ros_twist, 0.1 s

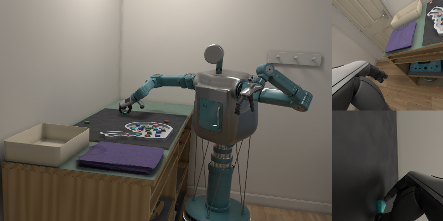R 446 -530 881, -31 -56 -77, 88 -48 -1, 17, tips 15 24 125, 15 69 126, 7 44 74. L 369 441 1080, 0 0 -100, -100 0 0, 96, tips 15 12 123, 21 -106 124, 4 -106 125. Base. Camera 1696 1480 1406, -61 -76 -21, -78 62 5

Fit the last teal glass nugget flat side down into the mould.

right_twist: {linear: {x: -0.002, y: -0.002, z: -0.014}, angular: {x: 0.00, y: 0.00, z: 0.00}}
right_gripper: {position: 0.017}
right_thumb: {thumb_x: 0.000, thumb_y: 0.000, thumb_z: 0.000}
right_index: {index_x: 0.000, index_y: 0.000, index_z: 0.000}
right_middle: {middle_x: 0.000, middle_y: 0.000, middle_z: 0.000}
left_twist: {linear: {x: 0.000, y: 0.000, z: 0.000}, angular: {x: 0.00, y: 0.00, z: 0.00}}
left_gripper: {position: 0.096}
left_thumb: {thumb_x: 0.000, thumb_y: 0.000, thumb_z: 0.000}
left_index: {index_x: 0.000, index_y: 0.000, index_z: 0.000}
left_middle: {middle_x: 0.000, middle_y: 0.000, middle_z: 0.000}
cmd_vel: {linear: {x: 0.000, y: 0.000}, angular: {z: 0.00}}
